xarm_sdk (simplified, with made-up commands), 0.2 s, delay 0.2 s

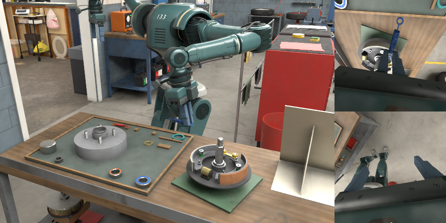R 302 -286 1188, 0 0 -100, 0 -100 0, 110. L 294 531 1034, -13 17 -98, -91 -42 4, 11. Base. Camera 810 1270 1444, -47 -79 -39, -86 51 0
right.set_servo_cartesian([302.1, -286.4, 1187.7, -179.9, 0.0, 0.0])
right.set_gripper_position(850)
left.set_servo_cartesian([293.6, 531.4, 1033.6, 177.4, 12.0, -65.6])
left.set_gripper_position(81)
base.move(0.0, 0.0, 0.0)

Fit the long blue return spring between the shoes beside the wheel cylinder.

right.set_servo_cartesian([302.0, -286.5, 1187.7, -180.0, 0.0, 0.0])
left.set_servo_cartesian([294.2, 617.6, 1077.2, 176.6, 11.9, -69.0])
left.set_gripper_position(0)
